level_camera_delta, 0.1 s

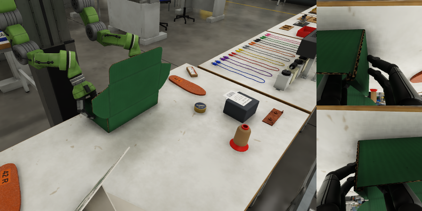R -258 618 761, 42 86 -29, 66 -7 75, 8, tips 18 -26 146, 18 -2 142, -18 -2 143, -18 -26 145. L -50 624 973, 30 88 -37, 72 4 69, 9, tips 19 1 145, 18 -24 145, -18 -19 145, -18 3 146. Base. Camera 663, 2 60 80, 100 -3 0

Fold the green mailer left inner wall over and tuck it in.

R500496496500504501496t500503499i500500501m500498500r500499501 L500500500500500500495t500495497i500499500m499507497r500496497 B500500500
